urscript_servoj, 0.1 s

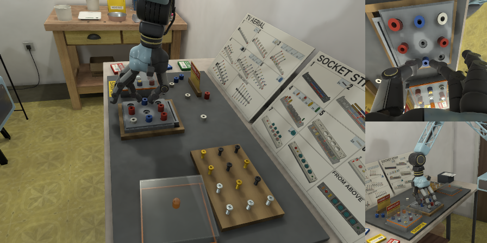R joints -11 45 42 114 -37 40 -99, 457 414 77, -12 2 -99, -99 9 12, 15, tips 0 -21 175, 30 94 176, 0 17 178, -30 95 176. Torso joints 567. Camera 434 -233 483, 19 77 -61, 98 -18 7
servoj([-0.1846, 0.7864, 0.7375, 1.9951, -0.6491, 0.6998, -1.7359])
rq_move(229)
set_thumb([0.000, -0.021, 0.175])
set_index([0.030, 0.094, 0.176])
set_middle([0.000, 0.017, 0.178])
set_ring([-0.030, 0.095, 0.176])
set_torso([0.567])

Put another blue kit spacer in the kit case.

servoj([-0.1868, 0.7893, 0.7345, 1.9952, -0.6520, 0.6962, -1.7342])
rq_move(231)
set_thumb([0.000, -0.022, 0.175])
set_middle([0.000, 0.017, 0.177])
